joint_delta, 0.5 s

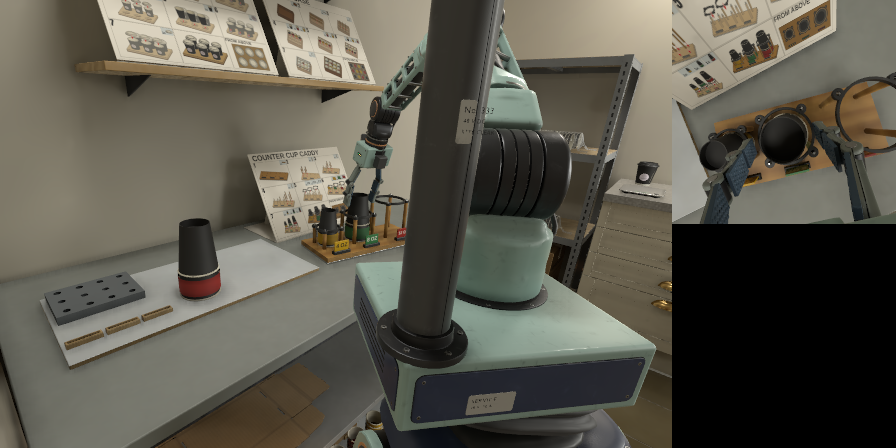R joints 16 49 24 78 -15 41 -16, 701 19 156, 28 12 -95, 41 -91 0, 84. Torso joints 392. Camera -369 276 445, 93 -16 -33, -16 -99 4

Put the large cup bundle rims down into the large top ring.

R512468506533506499498499
